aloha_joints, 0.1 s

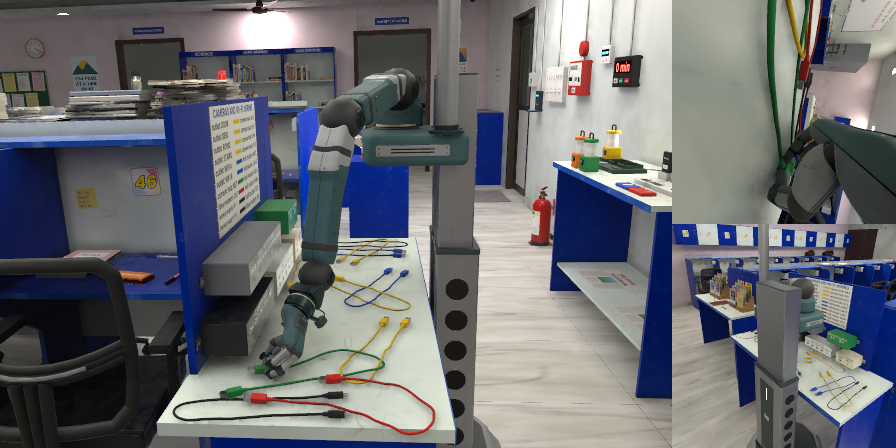R joints -68 94 69 -42 -64, 331 609 3, 71 32 -63, -41 91 0, 3, tips 18 33 106, 18 59 108, 7 44 67. Torso joints 849. Base. Camera 72 1571 546, 10 -96 -24, -99 -10 -3
[-1.188, 1.635, 1.202, -0.740, -1.117, 0.03, 0.018, 0.033, 0.106, 0.018, 0.059, 0.108, 0.007, 0.044, 0.067, 0.849, 0.000, 0.000, 0.000]

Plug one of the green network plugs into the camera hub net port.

[-1.188, 1.600, 1.243, -0.746, -1.117, 0.00, 0.020, 0.048, 0.098, 0.022, 0.043, 0.098, 0.007, 0.045, 0.065, 0.849, 0.000, 0.000, 0.000]
